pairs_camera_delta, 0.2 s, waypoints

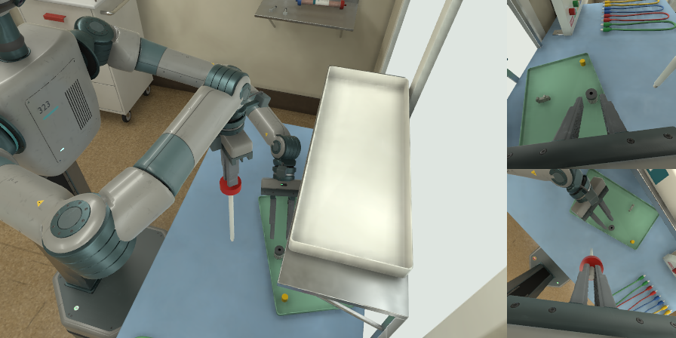R -54 21 866, -2 66 75, 46 68 -58, 10. L 79 195 1085, -6 100 7, -100 -6 2, 36. Base. Camera 1845, 2 -66 -75

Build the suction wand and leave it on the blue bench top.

R: position x=+0 y=+0 z=+0 rotation rx=-0.1 ry=+0.3 rz=-0.2 grip=-10 | L: position x=-3 y=+36 z=+2 rotation rx=-0.5 ry=+0.2 rz=+0.1 | base forward=-1 left=+0 turn_left=+0.0
